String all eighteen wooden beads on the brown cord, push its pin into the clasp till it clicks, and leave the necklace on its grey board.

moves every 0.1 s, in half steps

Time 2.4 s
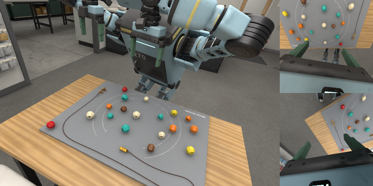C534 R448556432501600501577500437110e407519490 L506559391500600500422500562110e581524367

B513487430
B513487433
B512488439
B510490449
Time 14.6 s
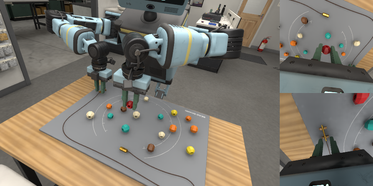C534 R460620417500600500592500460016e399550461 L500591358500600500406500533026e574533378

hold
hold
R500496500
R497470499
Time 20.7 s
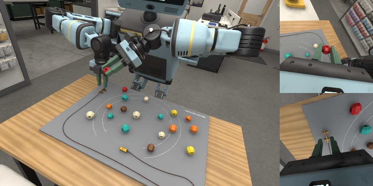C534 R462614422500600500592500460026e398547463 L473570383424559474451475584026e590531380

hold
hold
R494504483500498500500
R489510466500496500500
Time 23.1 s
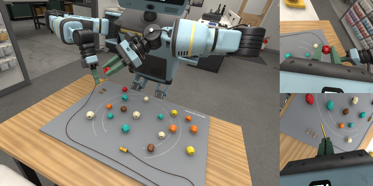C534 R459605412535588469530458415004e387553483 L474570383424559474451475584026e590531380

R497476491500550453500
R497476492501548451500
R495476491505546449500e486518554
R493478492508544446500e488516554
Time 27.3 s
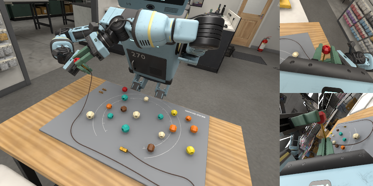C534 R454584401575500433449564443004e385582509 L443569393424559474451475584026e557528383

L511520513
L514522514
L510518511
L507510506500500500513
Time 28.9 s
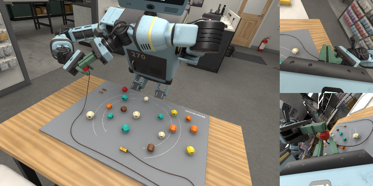C534 R454584401575500434449564443028e385582509 L446574396424559474451475584003e558530382

R500500500500500500540
hold
hold
hold
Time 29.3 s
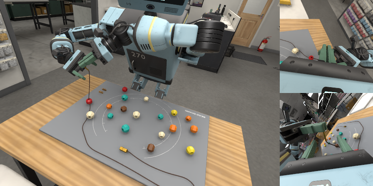C534 R454584401575500434449564443068e385582509 L446574396424559474451475584003e558530382

hold
hold
hold
hold
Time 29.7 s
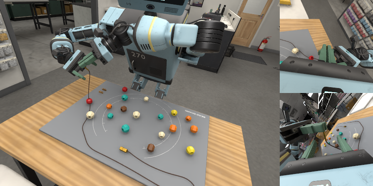C534 R454584401575500434449564443068e385582509 L446574396424559474451475584003e558530382

hold
R499498498
R499496496500502500460
R499496498499502498460
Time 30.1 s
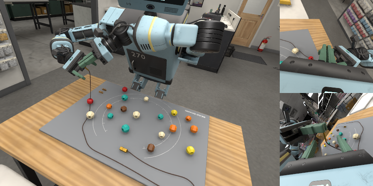C534 R454584401574500433449564443061e385581509 L446574396424559474451475584003e558530382

R500498500499500498460
R500500500500500500460
R500500500500500500468
hold
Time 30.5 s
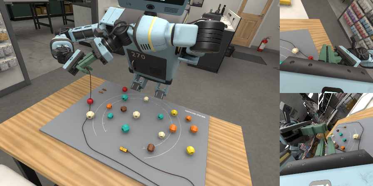C534 R454584401574500433449565443011e385582509 L446574396424559474451475584003e558530382

hold
hold
L500500500500500500514
hold
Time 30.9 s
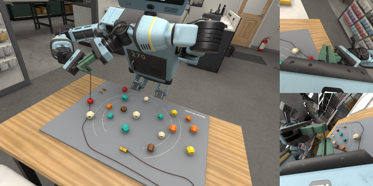C534 R454584401574499433449565443004e385582509 L446574396424559474451475584012e558530382

hold
hold
L503498501500500500530
L517486506
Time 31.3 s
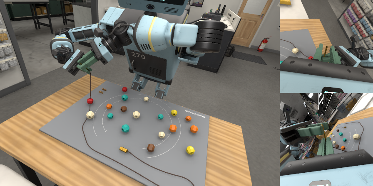C534 R454584401574499433449565443004e385582509 L446574396424559474451475584031e558530382

L535476508e532478501
L554486497507496495500e548480497
R501500502 L563506481517490489500e553492493
R502500506 L547532466531480480500e528504494
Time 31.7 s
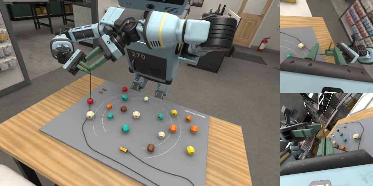C534 R454583401574499433449565443004e385582509 L456571395427563474447472580047e568527381

R503500508 L524552455539472473500e496514495
R503502509 L509560454541468468500e470516498
R504500511 L505560456541464466500
R506500511501500502500 L504558458536462465500
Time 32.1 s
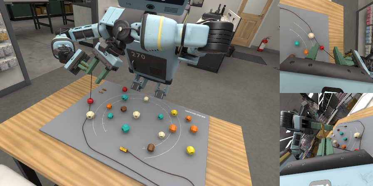C534 R455584403574499433449565443004e385582511 L460583385449584482424466555047e563531381

R504500511 L502558459532462465500
R503500509 L502558459529460464500
R503500509 L501560461527458464500
R503500508 L500562464522456462500
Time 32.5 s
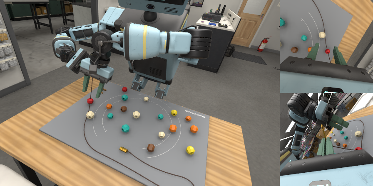C534 R456583405574500433449564443004e385581513 L460596376478597493404480521047e549538383

L501562468519458463500
L500558477512472474500
L498550484503484486500e459530517
L498532490500494494500e476514511
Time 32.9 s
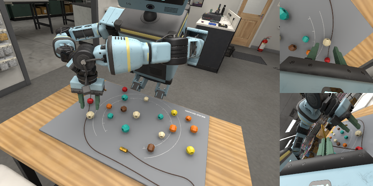C534 R456584406574500433449564443004e385581513 L460609371500600500400500498047e535547388

L499512496
hold
hold
hold
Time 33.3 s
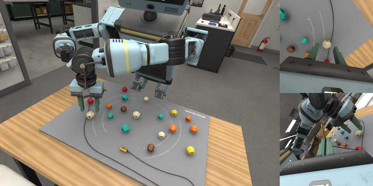C534 R456583406574500433449564443004e385581513 L460611370500600500400500498047e534547389

L499518496
L498536494500498500500
L499538498
L499526498
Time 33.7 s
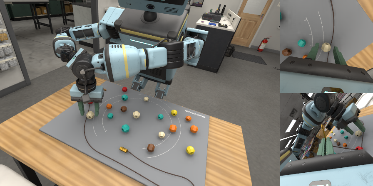C534 R456584406574500433449564443004e385581513 L459615370500600500400500497047e533551389

L500518500
L500510500500500500460
L500504500500500500460
L500500500500500500460
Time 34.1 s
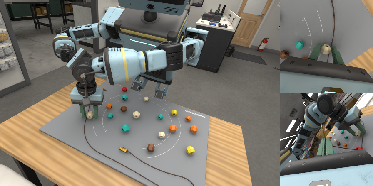C534 R456583406574500433449564443004e385581513 L459619370500600500400500497031e533553389

L500500500500500500469
L500496500
L501474504499502503500
L501446508496508508500
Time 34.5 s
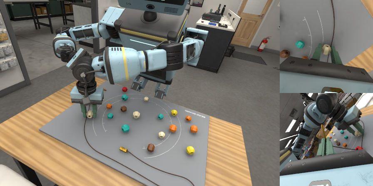C534 R456584406574500433449565443004e385581513 L459617370499600500400499497029e534551388

L497428514492522520500e549446482
L494422519486534531500
L494422524481540535500
R501500496 L493424526477542536500
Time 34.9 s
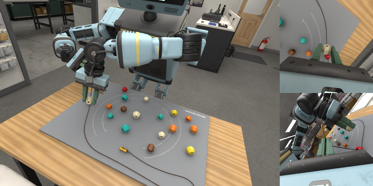C534 R456583406574500433449564443004e385581513 L459602373482598493403483516029e547540383

R497500492 L491426529474540535500
R497500491 L491426529472538534500e561462492
R496500489 L490426531467538533500e552462498
R495500487 L489426534465538532500e547468500
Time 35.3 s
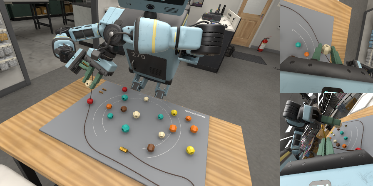C534 R455583404574500433449564443004e385581512 L457584381450585482423466554029e560531381

R494500489 L485428535464534530500e537472503
R494500489 L480428537462530529500
R497500492 L464432541463526526500
R498498494 L449444542470520522500
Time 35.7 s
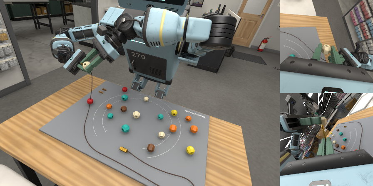C534 R454583402574500433449564443004e385581510 L452568389429565475446471579029e565526382

L446478526481512511500
L453508506e460502508
L471516498
L490508497
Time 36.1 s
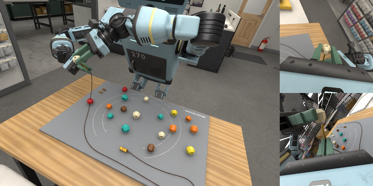C534 R454583401574500433449564443004e385581509 L442567393424559473451475584029e557526384

hold
hold
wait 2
L501502502
L503506503
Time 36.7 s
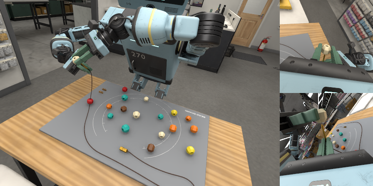C534 R454583401574500433449564443004e385581509 L442567393424559473451475584029e557526384

L507510506
L508514510
L509518514
L511520513
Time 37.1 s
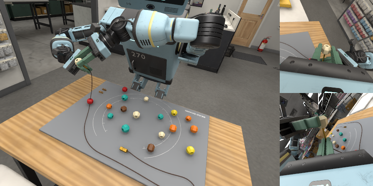C534 R454583401574500433449564443004e385581509 L444570395424559473451475584029e557527384

L509514507
L504508505501500502513
L501504504
hold
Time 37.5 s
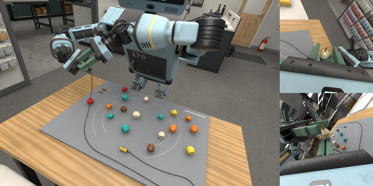C534 R454583401574500433449564443004e385581509 L445572396424559473451475584042e558529383

hold
L500500500500500500460
L500500500500500500460
L500500500500500500463
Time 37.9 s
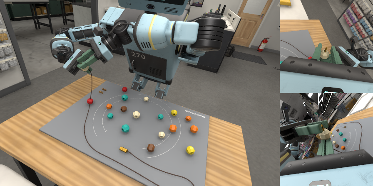C534 R454583401574500433449564443004e385581509 L445572396424559473451475584022e558529383

hold
hold
hold
R500500500500500500540
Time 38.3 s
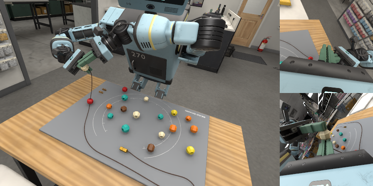C534 R454583401574500433449564443004e385581509 L445572396424559473451475584003e558529383

R500500500500500500540
R500500500500500500540
R500500500500500500540
R500500500500500500529
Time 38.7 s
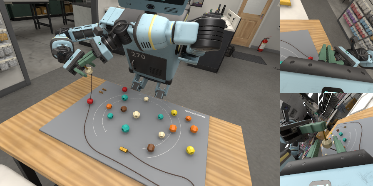C534 R454583401574500433449564443054e385581510 L445572396424559473451475584003e558529383

hold
hold
hold
hold
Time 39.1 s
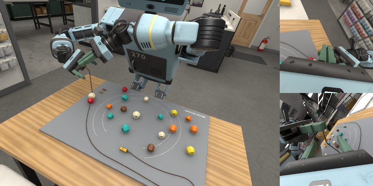C534 R454583401574500433449564443068e385581510 L445572396424559473451475584003e558529383

hold
hold
hold
R500500500500500500460
R500500500500500500460
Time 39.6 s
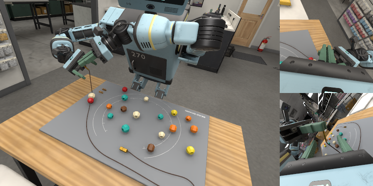C534 R454583401574500433449564443063e385581510 L445572396424559473451475584003e558529383

R500500500500500500460
R500500500500500500460
R500500500500500500466
hold
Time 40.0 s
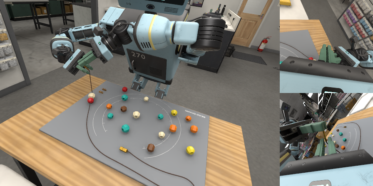C534 R454583401574500433449564443005e385581510 L445572396424559473451475584003e558529383

hold
hold
L500500500500500500514
hold
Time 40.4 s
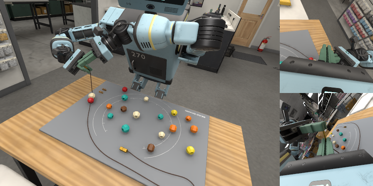C534 R454583401574500433449564443004e385581510 L445572396424559473451475584003e558529383

hold
hold
hold
hold
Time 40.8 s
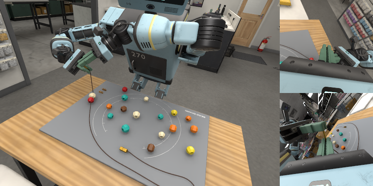C534 R454583401574500433449564443004e385581510 L445572396424559473451475584009e558529383

hold
hold
L507494502500500500524
L524482506
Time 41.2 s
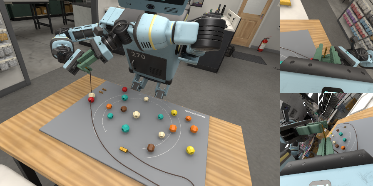C534 R454583401574500433449564443004e385581510 L446572396424559474451475584031e559528383

L539480509498502494500
L555502505494510479500e537466508
L559526498491518465500e531466510
L552544490490524457500
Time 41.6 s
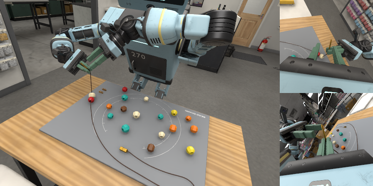C534 R454583401574500433449564443004e385581510 L457572397431568476455485588041e566523384

L544558486492528454500
L537562484494530453500
L535562485494532453500
L531560486496534455500
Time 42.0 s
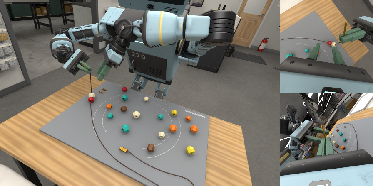C534 R454583401574500433449564443004e385581510 L465585394453587484473503596041e564524383

L531562486499536456500
L529560487501538457500
L527562488504538458500
L526562490508538459500e456532501
